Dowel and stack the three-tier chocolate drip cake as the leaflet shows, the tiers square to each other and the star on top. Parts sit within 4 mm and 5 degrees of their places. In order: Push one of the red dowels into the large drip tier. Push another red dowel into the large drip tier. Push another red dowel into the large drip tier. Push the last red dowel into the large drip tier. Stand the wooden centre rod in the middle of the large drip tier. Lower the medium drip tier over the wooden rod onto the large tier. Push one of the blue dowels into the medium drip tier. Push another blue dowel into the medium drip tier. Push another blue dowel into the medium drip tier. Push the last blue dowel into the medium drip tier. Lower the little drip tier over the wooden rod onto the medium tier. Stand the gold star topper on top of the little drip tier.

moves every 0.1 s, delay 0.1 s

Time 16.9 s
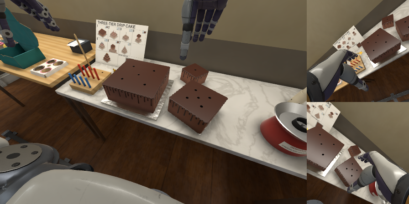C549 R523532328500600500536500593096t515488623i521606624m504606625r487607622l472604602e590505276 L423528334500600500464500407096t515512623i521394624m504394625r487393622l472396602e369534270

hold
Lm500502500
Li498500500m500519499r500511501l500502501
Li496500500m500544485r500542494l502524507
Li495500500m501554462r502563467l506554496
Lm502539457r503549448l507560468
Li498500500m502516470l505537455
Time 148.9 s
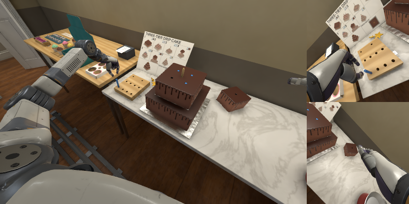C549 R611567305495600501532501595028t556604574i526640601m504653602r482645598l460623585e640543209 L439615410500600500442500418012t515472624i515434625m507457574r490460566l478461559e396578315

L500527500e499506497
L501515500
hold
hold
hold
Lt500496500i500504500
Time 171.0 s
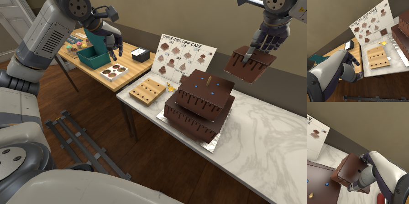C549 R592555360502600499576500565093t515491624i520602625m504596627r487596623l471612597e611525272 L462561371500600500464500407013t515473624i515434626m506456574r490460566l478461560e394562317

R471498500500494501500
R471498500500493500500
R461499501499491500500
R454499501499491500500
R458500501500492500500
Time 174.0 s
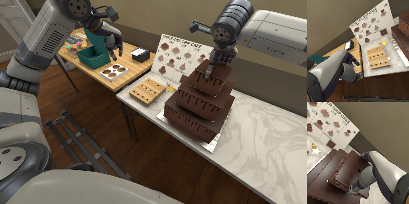C549 R564571359504600499560499580096t517481621i520610622m504605625r487605621l471612597e605530280 L462561371500600500464500407013t515473624i515434626m506456574r490460566l478461560e394562318

Rt499509503i500495502m500497501r500499500
Rt501500500i500501499m500501500r500501500l500501499
R500501500t501499499i500504498m500503499r500503500l500503497
Rt500497498i500506497m500504498r500504499l500505495
Rt499491494i500511491m500515490r500518489l498512488
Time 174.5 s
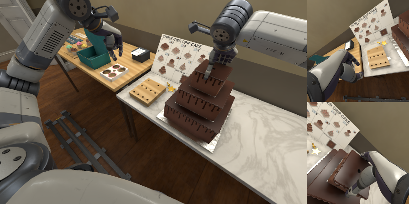C549 R564571359504600499560499580096t518478619i520616620m504610624r487609620l472613596e605530280 L462561371500600500464500407013t515473624i515434626m506456574r490460566l478461560e394562318

Rt502482484i501517484m500524481r501519486l498510490
Rt497487488i501512489m500518486
Rt497492491i501506494m500508493r500507494l499504495
Rt498496495r500504496
R500498500
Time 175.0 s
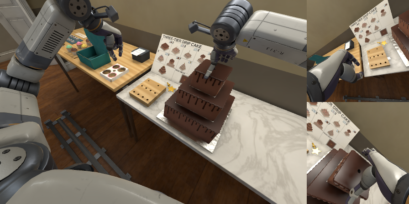C549 R564571359504600498560499580096t515463606i521630607m504631608r488630606l469625584e605530280 L462561371500600500464500407013t515473624i515434626m506456574r490460566l478461560e394562318

R500487500r500501499
R500476500m500499501
R500472500
R499475500
R499485500
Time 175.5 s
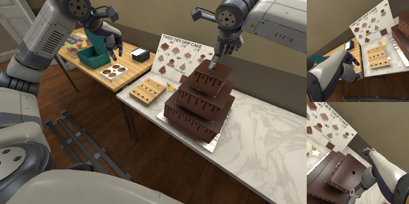C549 R564560359504600498560499580096t515463606i521630606m504630608r488631605l469625583e603525279 L462561371500600500464500407013t515473624i515434626m506456574r490460566l478461560e394562318

hold
hold
hold
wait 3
R501501500
hold
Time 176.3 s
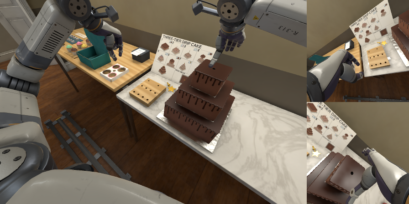C549 R564559359504600498560499580096t515463606i521630606m504630608r488631605l469625583e603525279 L462561371500600500464500407013t515473624i515434626m506456574r490460566l478461560e394562318

hold
hold
B500500495
B500500481
B500500464
B500500453
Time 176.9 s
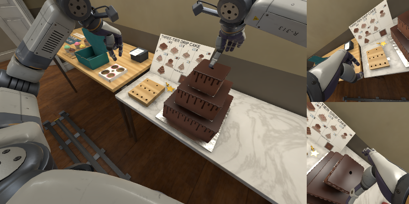C549 R564559359504600498560499580096t515463606i521630606m504630608r488631605l469625583e605525277 L462561371500600500464500407013t515473624i515434626m506456574r490460566l478461560e396562319

B500500454
B500500466
B500500484
hold
hold
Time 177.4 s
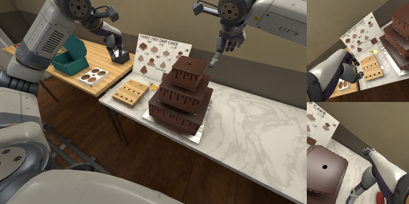C549 R564559359503600498560499580096t515463606i521630606m504630608r488631605l469625583e603525279 L462561371500600500464500407013t515473624i515434626m506456574r490460566l478461560e393562318

hold
hold
hold
hold
hold
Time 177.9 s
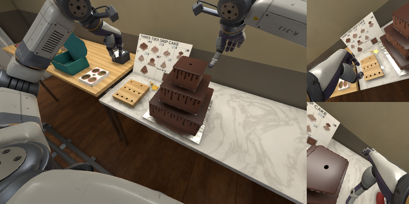C549 R564559359504600498560499580096t515463606i521630606m504630608r488631605l469625583e603525279 L462561371500600500464500407013t515473624i515434626m506456574r490460566l478461560e393562318

R506500491500499500500 L506509507500503501500t500506500i500494500
R515501481500497500500 L515518515500506501500t500508500i500492500
R524501472500496501500 L524526522501509502500
R529502465500496501500 L529532526501511502500
R530501462500495501500 L530535528501512502500
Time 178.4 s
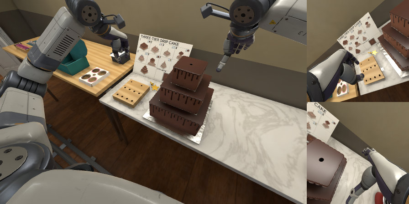C549 R571559350503600498557499582096t515463606i521630606m504630608r488631605l469625583e615526269 L469570378498600501454500411024t515480624i515426626m506456574r490460566l478461560e400567322

R529501461500495501500 L529535529501512502500
R530501460500495501500 L529536530501512503500
R531502461500495501500 L530536529501512503500
R531501461500494501500 L530536529502512502500
R531501461499494501500 L530536529502512502500
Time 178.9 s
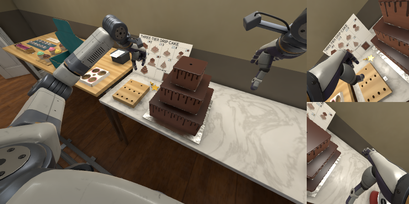C549 R587560329502600500548499587096t515463606i521630606m504630608r488631605l469625583e632532245 L485589394493600502435497424024t515480624i515426626m506456574r490460566l478461560e415575329

R530501460499495501500 L530536530501512502500
R530502461500495501500 L529535529501512502500
R530502462500495501500 L527536528502514503500
R527501465500495501500 L525536525502514503500
R521501472500496500500 L519539521501509502500
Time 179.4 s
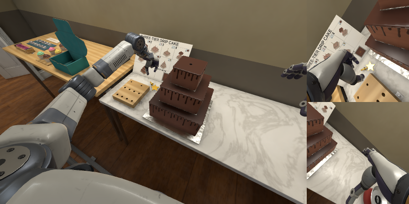C549 R604561308500600500539500592096t515463606i521630606m504630608r488631605l469625583e640540217 L500609410490599506419495442024t515480624i515426626m506456574r490460566l478461560e435578335

R515500480500498500500 L512544518501504501500
R507500490 L505545513
R502500498 L500544509
L497537505
L497528503
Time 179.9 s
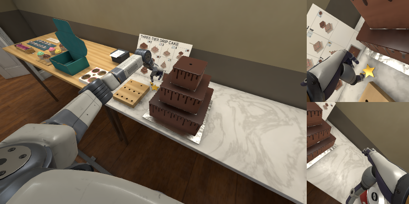C549 R609561300500600500537500593096t515463606i521630606m504630608r488631605l469625583e640543210 L505632417488599507416494446024t515480624i515426626m506456574r490460566l478461560e446585334

L499514501
hold
L499500500
R500500500500499500500 L499500500
hold
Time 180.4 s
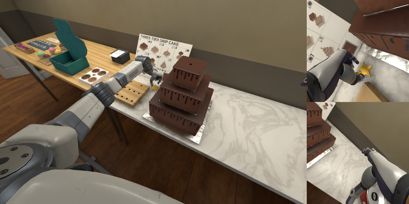C549 R609561300500600500537500593096t515463606i521630606m504630608r488631605l469625583e640543210 L504638417489599507416494446024t515480624i515426626m506456574r490460566l478461560e446586333

R500500500500500500500
L500501500
L499507502
L499514503
L498517502
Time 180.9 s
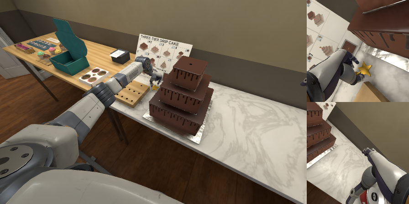C549 R609561300500600500536500593096t515463606i521630606m504630608r488631605l469625583e640543210 L504641418489599507416494446024t515480624i515426626m506456574r490460566l478461560e448587333

L498516501
L499510501
hold
hold
hold
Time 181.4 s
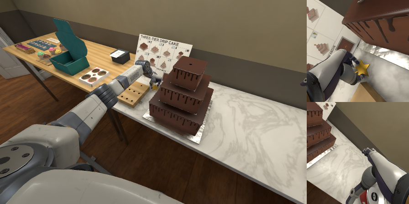C549 R609561300500600500536500593096t515463606i521630606m504630608r488631605l469625583e640543210 L503644419489599508416495446024t515480624i515426625m506456574r490460566l478461560e449588333

L500504500497500504500t500495500i500505500
L500504500495500507500
L500504500496500506500t500495500i500505500
L498505500t500496500i501506500
Lt500497500i501506500
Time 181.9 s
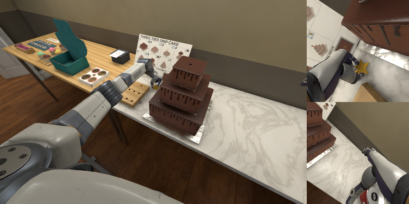C549 R609561300500600500536500593096t515463606i521630606m504630608r488631605l469625583e640543210 L504644419484599504416488447017t515475624i514429626m506456574r490460566l478461560e454584334

Lt500497500i501507500
Lt500501500i501503499
Lt500496499i501508498r500500499l501500499
Lt501490498i502513497m500500497r500500497l501500497
Lt501485496i502516496
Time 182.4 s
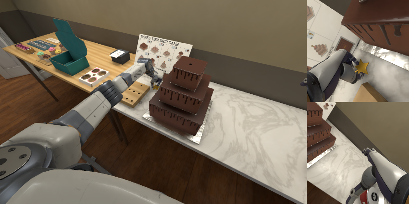C549 R609561300500600500536500593096t515463606i521630606m504630608r488631605l469625583e640543210 L504644419484599504416488447015t515473624i515431625m506456573r490460565l479461558e454584334

Lm500500497r500500497l501500497
Lt501489497m500500497r500500497l501499497
Li502513497m500500497
L498503499m500500497r500500497l500500498
R500500501 L498492499m500500497l500500498
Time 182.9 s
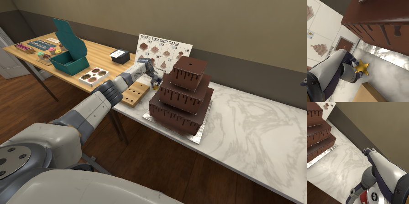C549 R609561300500600500536500593096t515463606i521630606m504630608r488631605l469625583e640543210 L504644419483598504416487447010t515470624i515435625m507456568r490460560l479460554e454584334

L498477500m500500497r500499497l500500498e488491504
L499459501t501490498i501508498m500500497l500499498
L500448499t501494499i500504499m500500497r500499498
L502444498t501495499i500502499m500499498r500499499l500499499
L502446497500499499500m500499500l500499500
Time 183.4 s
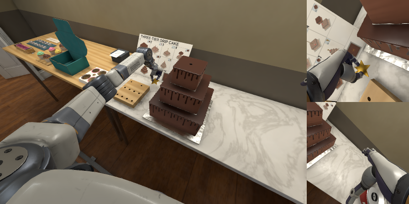C549 R609561300500600500536500593096t515463606i521630606m504630608r488631605l469625583e640543210 L504622418483598504416487447011t515471624i515436625m507456563r490459557l478459552e448576337

L502456496500495494500i501506499
L501465496500491489500m500500502r500499501l500500501
L501470494500489486500t501494499
L503469493500489485500t500494499
L504468491500489485500i500505499e478502496
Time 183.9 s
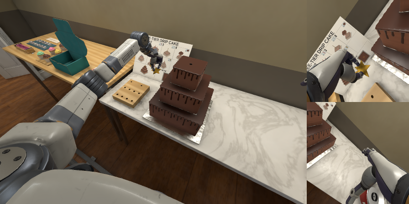C549 R609561300500600500536500593096t515463606i521630606m504630608r488631605l469625583e640543210 L506602415502600503425503434011t515472624i516436625m507455565r490458558l478459552e439575336

L504466491500488485500
L503466491500488485500
L503468491500489485500
L504467491500489484500
L504467491500488485500
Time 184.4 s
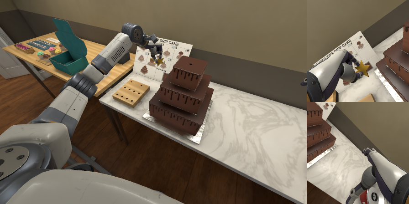C549 R609561300500600500536500593096t515463606i521630606m504630608r488631605l469625583e640543210 L509583411529595507445523420011t514471624i515436625m507455565r490458558l478459552e429577334

L504467491500488485500
L505467491500489485500
L505468491500489484500
L504468491501488484500
L504469490501488485500
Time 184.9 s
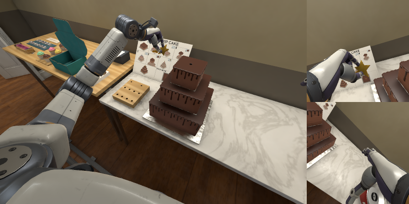C549 R609561300500600500536500593096t515463606i521630606m504630608r488631605l469625583e640543210 L512565406552583517472536411011t514471624i515436625m507455565r490458558l478459552e425579332

L505471490500488485500
L507475489500488485500
L507478488500489485500
L508482487500489485500e506510498
L509485485500488485500
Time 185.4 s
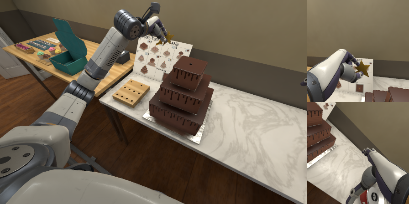C549 R609561300500600500536500593096t515463606i521630606m504630608r488631605l469625583e640543210 L516551400568566531503540408011t514471624i515436625m507455565r490458558l478459552e428584331

L511486483500488485500
L512488481500488485500
L514491480501489485500
L515494479501489485500t501493498i501507498l501500500
L515497478500488485500t501494499i501505499m500500499r500500499
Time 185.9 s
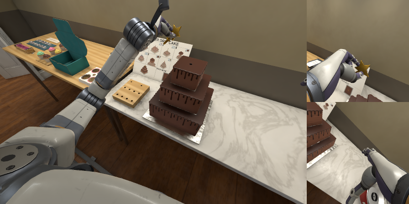C549 R609561300500600500536500593096t515463606i521630606m504630608r488631605l469625583e640543210 L522544391576545547534536413011t514471624i515436625m507455565r490458558l478459552e439592329

L515499477500488485500t501493498i501506498
L516501478500488485500t501492498i501507498
L516502478501488485500t501490498i501509498m500500499l500500499
L517504477501488485500t502488497i501509497r499499499e533515488
L516504477500488485500t502490498i501508498l500499499e527507492
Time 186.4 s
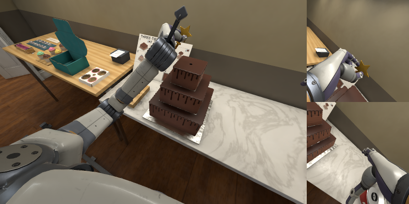C549 R609561300500600500536500593096t515463606i521630606m504630608r488631605l469625583e640543210 L531544379573523565561522424010t514471624i515437625m507455564r490457557l478459552e457602324

L516503476500489485500t502491497i501506498e525501495
L516502477501489485500t501494498i500504499e529503492
L515503481501488485500m500500501r500501500l500501501e532506488
L513506484500489487500i501505499r500501501e529506486
L509513488500494492500e515508488
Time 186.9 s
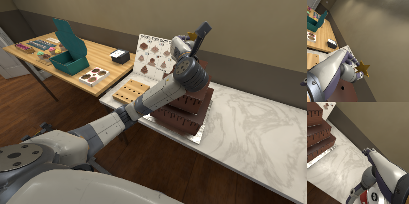C549 R609561300500600500536500593096t515463606i521630606m504630608r488631605l469625583e640543210 L538546368561504579579503439011t515472624i515436625m507456564r490458557l478459552e472605318

L506518492500498497500l501500501
L502514496
Lm500500501
hold
hold
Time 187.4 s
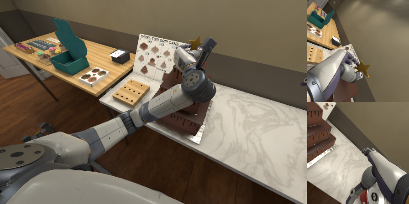C549 R609561300500600500536500593096t515463606i521630606m504630608r488631605l469625583e640543210 L540551366560502580580501440011t515472624i516436625m507456565r490458558l478459553e473608316

R497501506501499504500
R493502512502498507500
R490504519503497511500 L500500501
R488506523504496513500
R487506525504496515500e500500509
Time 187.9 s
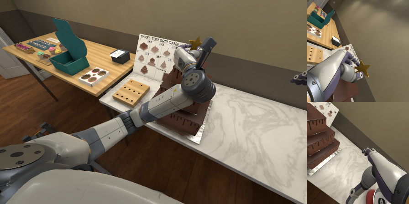C549 R605563308485599504532501595096t515463606i521630606m504630608r488631605l469625583e640544213 L540550366560502580580501440011t515472624i516436625m507456565r490458558l478459553e473608316

R486506525504496515500
R486506526505496515500
R486507526505495516500
R486506526505495516500
R486507526505496515500
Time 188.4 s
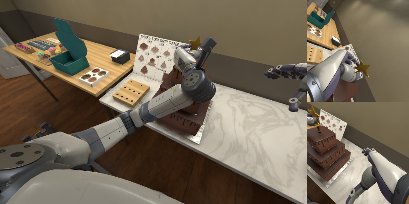C549 R596566322457590508523502597096t515463606i521630606m504630608r488631605l469625583e640546220 L540551366560502580580501440011t515472624i516436625m507456565r490458558l478459553e473608316

R486507525504496514500
R487506523504496514500
R490504519503497511500
R493504513502499508500
R496502506502500504500
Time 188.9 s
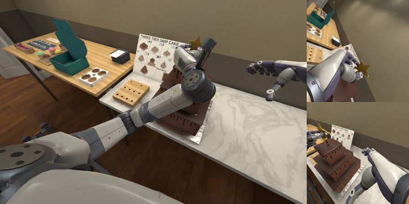C549 R589568333438578510517501599096t515463606i521630606m504630608r488631605l469625583e640550227 L540551366560502580580501440011t515472624i516436625m507456565r490458558l478459553e473608316

hold
R500500500
hold
hold
hold
L500501500498503499500
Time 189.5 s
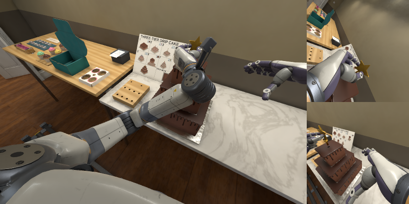C549 R589568334437577511517500599096t515463606i521630606m504630608r488631605l469625583e640550227 L540551366560502580580501440011t515472624i516436625m507456565r490458558l478459553e473608316

L499501500496505498500
L499501501495506497500
L499501501495506497500
L499501500497504499500
L500502500499502500500
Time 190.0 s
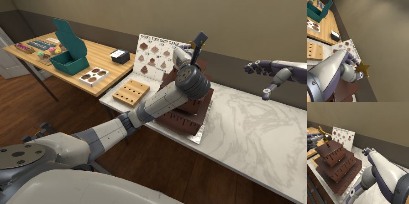C549 R589568334437577511517500599096t515463606i521630606m504630608r488631605l469625583e640550227 L540551366567505574574494433011t515472624i516436625m507456565r490458558l478459553e472609315

L500505500
L500507499
L500508499
L500507500
L500506500
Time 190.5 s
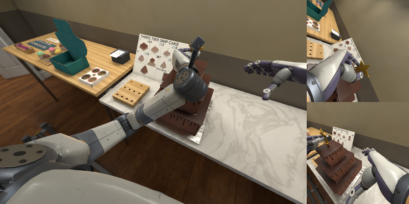C549 R589568334437577511517500599096t515463606i521630606m504630608r488631605l469625583e640550227 L540555366568505573574494433011t515472624i516436625m507456565r490458558l478459553e470612313

L500505500e497501501
Le498499502
hold
L500500500t501493498i500507498
Lt501494499i500505499
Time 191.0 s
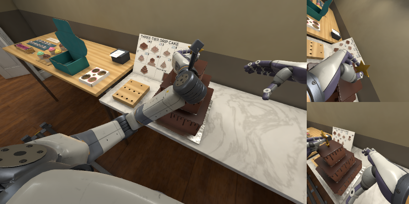C549 R589568334437577511517500599096t515463606i521630606m504630608r488631605l469625583e640550227 L540556366568505573574494433011t515472624i515436625m507456565r490458558l478459553e469612314

Lt501495499
L500501500497500502500i500504499r500500501
L500501499495500505500t501496499m500500501l500500501
L500501499494500506500i501503499m500500502
L500501499493500507500r500501501l501501501
